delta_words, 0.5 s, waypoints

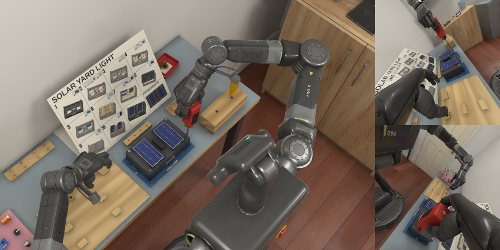R 90 1285 803, -2 100 -3, -66 -4 -75, 35, tips 22 19 124, 22 70 125, 5 67 124, -10 44 56, -22 42 50. L -188 1361 603, 7 99 12, -51 14 -85, 64, tips 15 -8 124, 24 -86 125, 6 -86 125, -10 -40 66, -22 -39 60. Base. Camera 2347, 6 86 50, 100 -6 0

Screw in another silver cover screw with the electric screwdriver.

R up 3 ccw 4 close 15t500549478i498474491m500480491r500500500l501499501 L right 0t500500500i500500500m500500500r500500500l500500500 B500500500
